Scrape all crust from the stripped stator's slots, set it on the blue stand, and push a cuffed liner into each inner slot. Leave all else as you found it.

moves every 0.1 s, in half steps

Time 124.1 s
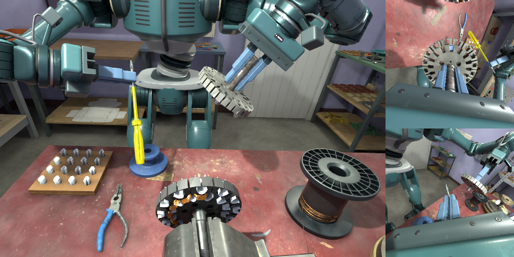C532 R471542359581532549557441443003e384543391 L522540355446584504416446504017e602514405

R466568491438458537500 L514512511500498477500
R466568489438458537500 L514512511499498476500
R465568487438458539500 L514510511499498476500
R465566484439460538500 L514508511497498477500
R463562483438460537500 L514510511499498476500
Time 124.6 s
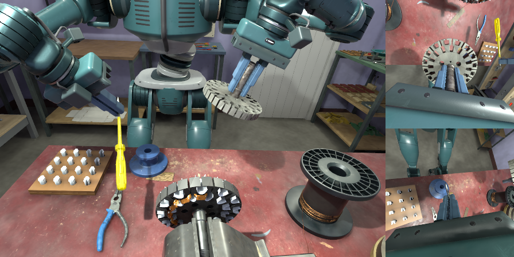C532 R462561355543580541588452503003e387534385 L525545358467594502406467502017e600513402

R463562480438460537500 L513510513499498476500
R466562477439460538500 L513510513499498476500
R473562476443462534500 L514510511499498476500e487488484
R489570477458472525500 L514508511499498476500e486488483
R507582476472482517500e517516497 L513506510499498479500e486490483
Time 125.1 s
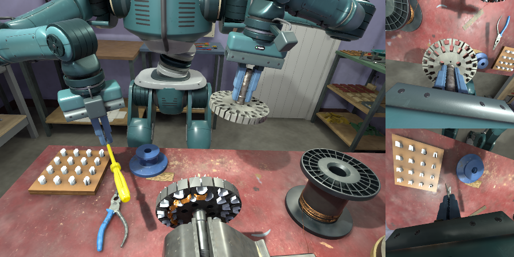C532 R455578349506600503587493548003e386532384 L529550361490600500400490501017e598511398

R528590475486490508500 L508502509500500483500e484494484
R544586470 L506498506500500489500e489494489
R559572469 Le494494494
R568556466
R567540465 L500490500
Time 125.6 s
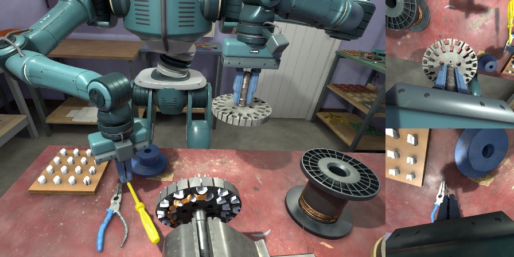C532 R467598341502600497585500553003e401539381 L530552362499600500400499500017e596511396

R555536470 L500490500499500499500
R533534482
R511530494
R500522500
R500512500
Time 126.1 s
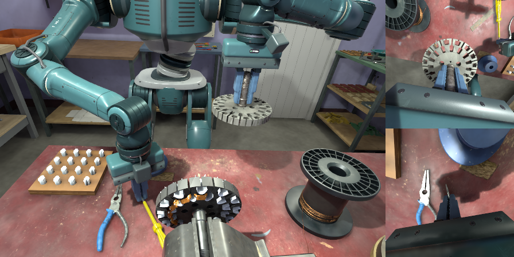C532 R474607337502600497585500553003e410541379 L530552362500600500400500500017e596510396

R500504500
hold
hold
R499498501500500500517
hold
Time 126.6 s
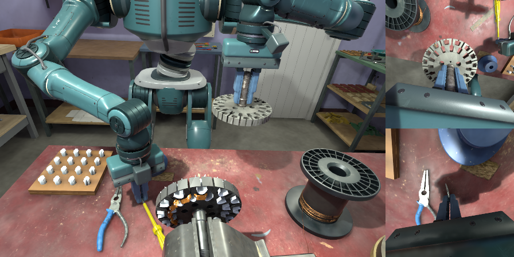C532 R474607337502600497585500553009e410542379 L530552362500600500400500500017e596510396

hold
R500500500
hold
hold
R500496503
R500486503
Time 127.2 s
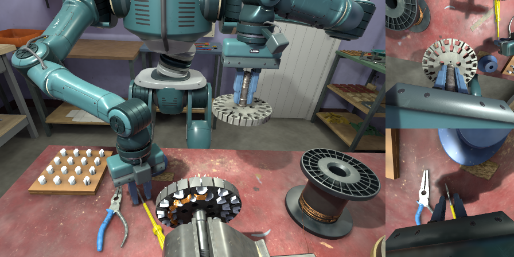C532 R474607337502600497585500553020e410541379 L530552362500600500400500500017e596510396

R499470501
R499448501499502501500
R489432506500510500500 L499492501
R455436525500544500500e445490507 L490498501
R418448545501580499500e414504527 L476506501
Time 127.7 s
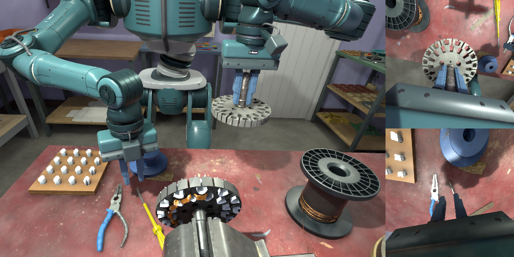C532 R468593341501600496594500533020e404537379 L529553362500600500400500500017e596511396

R395458559503602500500e398510542 L455520500
R388462563503608500500 L439532498
R385472566503612500500 L429542500501500499500
R385482566503612500500 L426542500
R384500568504612499500 L424544500
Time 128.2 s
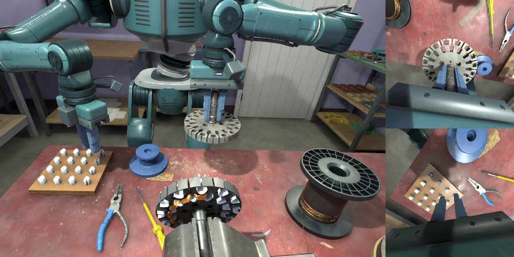C532 R439585357499600498580499440020e377539393 L512565362501600500400501500017e584516386

R385514566503610497500 L426542500
R387522565503608497500 L426542500
R397522561501600499500 L434536498
R421516545501578499500 L449526500
R450510530501550499500 L469512500
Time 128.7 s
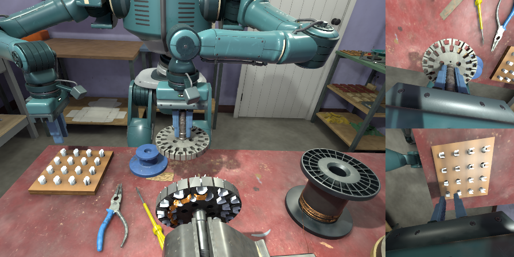C532 R414590371500600500508500400020e356534418 L496576361501600500400501500017e569523379

R477504514501524501500 L487502501
R492502506 L496494501
hold
hold
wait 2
L490492504
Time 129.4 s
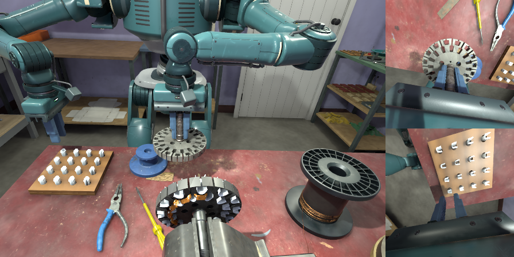C532 R412590372500600500502500400020e355532421 L495577361500600501400500500017e568524378

L477492508
L458492514
L443492520
L431492524
L428492527
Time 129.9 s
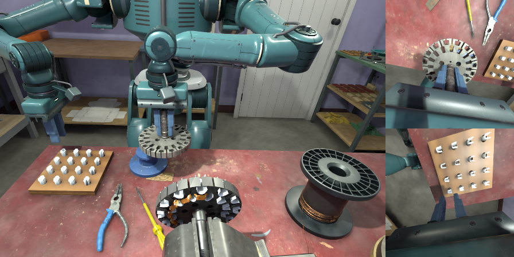C532 R412590372499600500502500400020e355532421 L483578365501600501400501500017e557525375

L432494525
L442498521
L466506511
L489512506
L501518501
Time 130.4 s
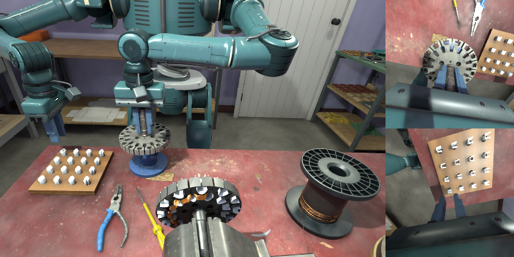C532 R412590372500600500502500400020e355532421 L471580370501600501400501500017e546527373

L501518501
L500518500
L500516500
L500516500
L499514501
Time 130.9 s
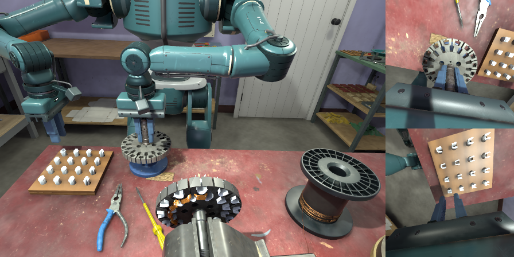C532 R412590372500600500502500400020e355532421 L472587370501600501400501500017e546531374

L499506501
L499500501
hold
hold
L499506501500500500516
